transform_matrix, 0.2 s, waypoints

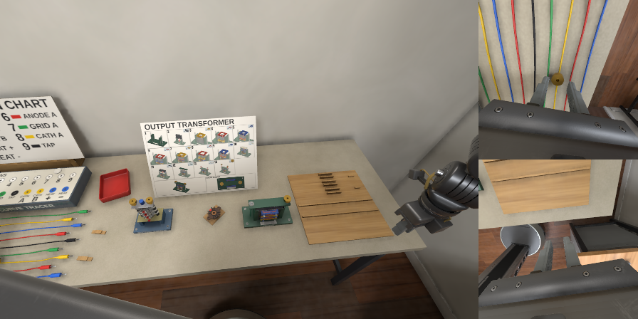R 450 -369 191, 0 0 -100, 41 -91 0, 22. L 168 833 39, 0 0 -100, -98 -20 0, 36. Base. Camera 127 16 738, 65 13 -74, 20 -98 0
right matrix: 0.911 0.413 -0.002 0.450 0.413 -0.911 0.000 -0.369 -0.002 -0.001 -1.000 0.191; gripper: 0.022
left matrix: 0.198 -0.980 0.000 0.168 -0.980 -0.198 -0.005 0.833 0.005 0.001 -1.000 0.039; gripper: 0.036
base: 0.000 0.000 0.000

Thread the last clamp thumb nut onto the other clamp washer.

right matrix: 0.911 0.412 0.002 0.451 0.412 -0.911 -0.002 -0.369 0.001 0.003 -1.000 0.191
left matrix: 0.189 -0.982 0.000 0.168 -0.982 -0.189 -0.004 0.833 0.004 0.001 -1.000 0.039
